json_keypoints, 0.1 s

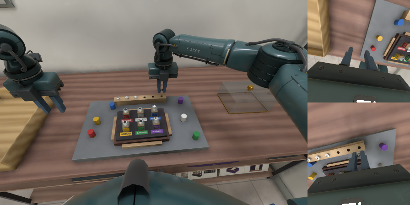R 561 -90 100, 1 0 -100, -1 -100 0, 12. L 429 278 161, 1 1 -100, -1 -100 -1, 36. Base. Camera 110 -8 481, 70 -7 -71, -10 -99 0
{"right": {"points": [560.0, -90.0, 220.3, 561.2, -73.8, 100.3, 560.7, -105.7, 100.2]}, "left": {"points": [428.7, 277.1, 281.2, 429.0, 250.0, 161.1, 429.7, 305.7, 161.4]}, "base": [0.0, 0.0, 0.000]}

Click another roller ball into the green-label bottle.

{"right": {"points": [530.4, -72.3, 250.8, 531.3, -62.1, 130.8, 531.0, -82.1, 130.8]}, "left": {"points": [428.6, 277.2, 281.2, 428.9, 250.1, 161.0, 429.6, 305.8, 161.4]}, "base": [0.0, -0.1, 0.000]}
